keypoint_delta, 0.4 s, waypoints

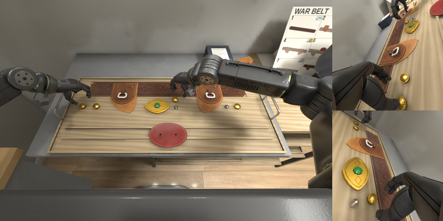R 56 486 396, 0 100 0, -71 0 70, 42, tips 12 12 104, 20 67 105, 5 66 105, -8 34 56, -18 33 50. L -348 487 360, 0 100 0, -71 0 -70, 42, tips 13 -12 104, 20 -66 105, 5 -67 105, -8 -34 56, -18 -33 50. Base. Head 0 58. Camera 552, 0 85 53, 100 0 0

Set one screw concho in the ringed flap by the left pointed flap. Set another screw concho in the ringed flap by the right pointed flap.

R482506498498500492501499507t500500500i500500501m500500500r500500500l500499499 L480506494502500491500500506t500500500i500500500m500500500r500500500l501500500 B500500500
